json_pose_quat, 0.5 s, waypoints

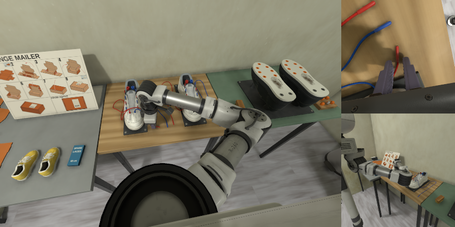R 626 8 22, 0 -2 -100, -98 18 0, 18. Base. Head -9 54. Camera 242 -12 618, 59 -10 -80, -16 -99 0
{"arm": {"position": [0.626, 0.008, 0.022], "rotation": [0.006, 0.639, -0.770, 0.005], "gripper": 0.018}, "base": [0.000, 0.000, 0.000], "head": [-0.164, 0.934]}

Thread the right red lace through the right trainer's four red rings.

{"arm": {"position": [0.630, 0.009, 0.008], "rotation": [0.005, 0.590, -0.807, 0.007], "gripper": 0.000}}
